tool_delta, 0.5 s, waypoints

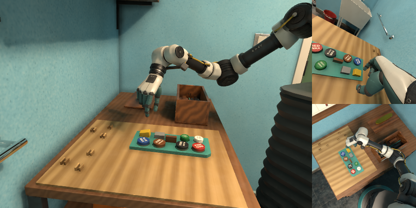R -4 286 759, 0 100 0, -46 0 -89, 32, tips 15 15 124, 15 79 126, 7 43 74, -10 41 66, -22 39 60. Base. Camera 395, 2 32 95, 100 -5 0

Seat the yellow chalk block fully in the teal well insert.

R495500503500501500500t500500500i500501500m500500500r500500500l500500500 B500500500
